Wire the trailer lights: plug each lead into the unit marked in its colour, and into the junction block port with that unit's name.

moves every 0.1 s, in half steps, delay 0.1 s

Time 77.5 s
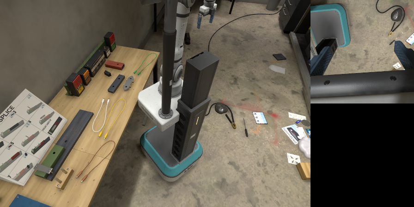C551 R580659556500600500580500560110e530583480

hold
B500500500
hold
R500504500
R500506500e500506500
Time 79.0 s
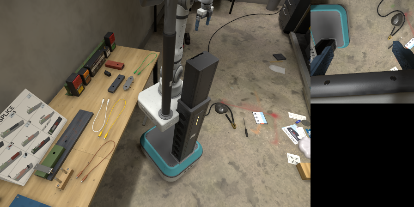C551 R574664556498600502574500567099e528584479

R391550494509450510460
R385552493507448511460
R383554494505446511460
R383556494505446513462
R383556494503446514500
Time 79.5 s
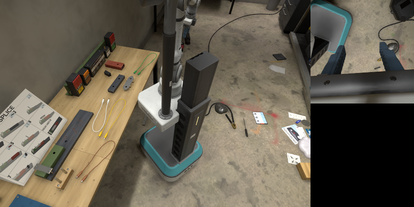C551 R544678554487599505533500594050e522583471

R383556494503446514500
R383558492501446514500
R385558491499446515500
R387558491499446515500
R387558493497446515500
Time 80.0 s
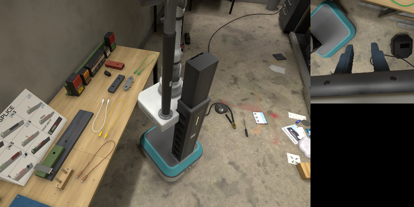C551 R515693552476597496486500599030e521584477

R387560491497446513500
R387560493495446514500
R388562490495446514500
R390562490493446512500
R390564490493448512500
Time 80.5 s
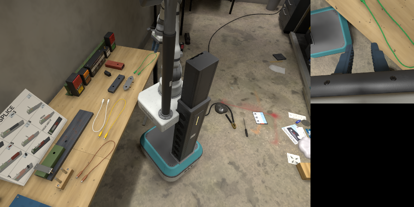C551 R489707549471594481446500584030e517587492

R392566489492448510500
R400566487492450510500
R410564485492454508500
R424560486493466506500
R441554486495476505500
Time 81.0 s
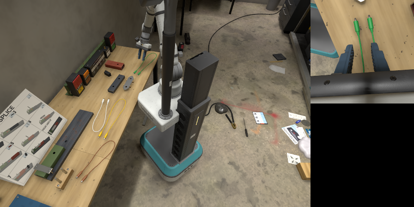C551 R463725545478590462415501552030e499599515

R459544485
R476534487
R490520492500500500500
hold
hold
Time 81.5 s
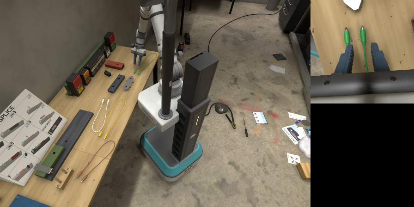C551 R457732542478589460412500548030e493603519

hold
R497514495
R491528490
R488542484500498500500
R487544482
R489542482
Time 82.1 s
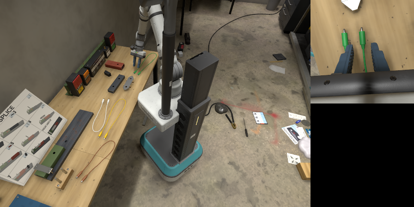C551 R455737541479589460412500547030e491606521

R492534485
R493526489
R496518493
hold
R500502498
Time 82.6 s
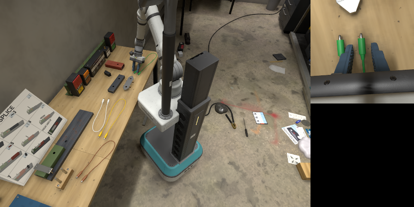C551 R453746537479589460412500547030e486610525

hold
R500500500500500500470
hold
hold
hold
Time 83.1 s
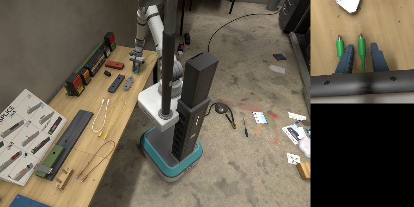C551 R453746537479589460412500547019e486610525

hold
hold
hold
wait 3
R500478500
R499454502500502500500
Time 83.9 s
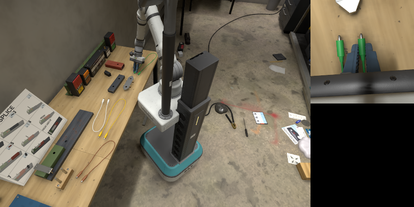C551 R453746537479589460412500547011e486610525

R497424511500518500500
R493410522500536500500
R487402540498548500500
R481408558498552500500
R474422578500554500500
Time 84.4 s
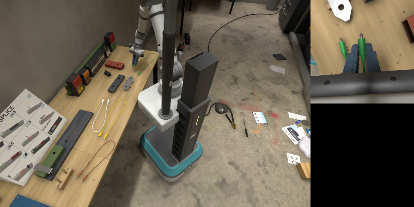C551 R451725543469589466426500568011e496598512

R469440594500554500500
R466458603500554502500
R463474608500554502500
R463488610500554500500
R464496612500554500500
